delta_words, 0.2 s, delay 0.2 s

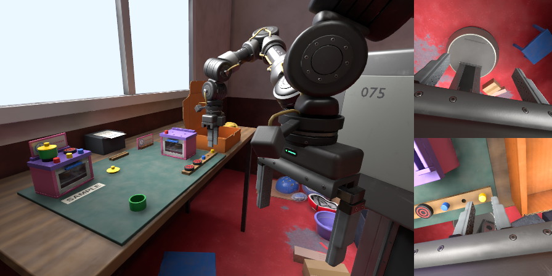R 29 261 821, 0 100 0, 47 0 88, 30. L 123 191 247, 0 100 0, -46 0 89, 110. Camera 1122, 0 28 96, 100 -2 0

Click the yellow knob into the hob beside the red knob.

R left 1 down 14 tipaway 0 L right 0
